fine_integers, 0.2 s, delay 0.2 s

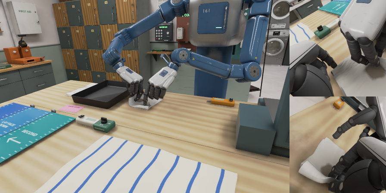R 627 -349 29, -1 0 -100, -1 100 0, 1, tips 22 52 178, 34 74 179, 9 75 179, -14 61 79, -31 59 72. L 635 -224 39, -9 -25 -97, -95 33 0, 79, tips 21 3 177, 21 -133 178, 9 -62 105, -14 -57 93, -30 -56 84. Camera 1476 151 417, -83 -42 -37, -44 90 -4
62671,-34857,2891,96,-31340,-37,94,2227,5229,17820,3400,7391,17899,918,7515,17910,-1409,6070,7938,-3110,5933,7210,63451,-22361,3931,16936,-23759,2232,7880,2132,259,17707,2135,-13315,17837,872,-6186,10518,-1393,-5690,9300,-2990,-5554,8407

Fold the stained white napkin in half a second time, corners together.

62703,-34828,2788,96,-31346,12,0,2190,6667,17414,3283,6840,17705,853,6974,17681,-1421,6039,7963,-3037,5895,7249,63497,-22400,3949,16976,-23778,2308,7875,2141,144,17669,2136,-13506,17839,873,-6186,10584,-1395,-5687,9401,-3004,-5556,8486
